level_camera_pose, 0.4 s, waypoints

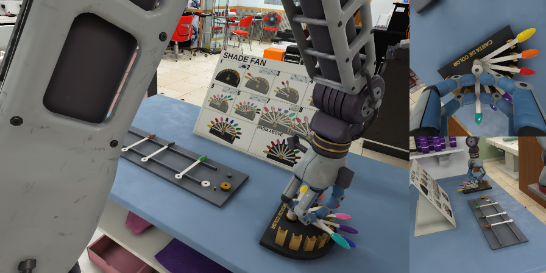R 230 378 397, 0 100 -1, 88 0 47, 4, tips 18 -10 130, 18 10 130, -18 10 131, -18 -10 131. Base. Camera 437, 3 48 88, 100 -6 0
R557594349500600499588500547004t500500500i500500500m500500500r500500500 B500500500

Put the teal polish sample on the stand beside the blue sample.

R557596349500600499588500547000t500513491i500480485m500479485r500521485
